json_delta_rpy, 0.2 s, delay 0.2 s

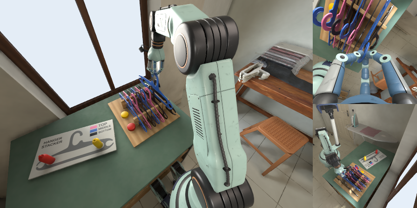R 510 -183 281, 3 8 -100, -1 -100 -8, 1, tips 0 -11 146, 6 4 146, -5 4 146. Base. Camera 40 163 668, 52 -40 -75, -61 -80 0

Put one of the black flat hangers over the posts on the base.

{"arm": {"position": {"x": -0.1, "y": -0.5, "z": -5.4}, "grip": 0.00}}
